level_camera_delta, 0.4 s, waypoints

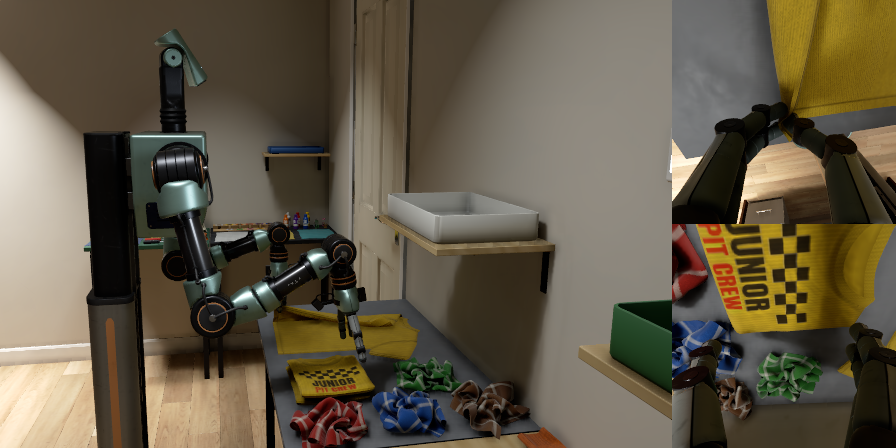R 47 539 1356, 17 99 5, -21 -1 98, 126, tips 0 -75 146, 12 74 147, -12 74 147. L -175 598 1813, 1 100 -6, -1 -6 -100, 0, tips 0 7 146, 12 -5 148, -12 -6 147. Base. Camera 1413, 0 18 98, 100 -1 0

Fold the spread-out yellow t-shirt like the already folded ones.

R500500500 L495490470490489499500t500472483i500524487m500520489 B500500500
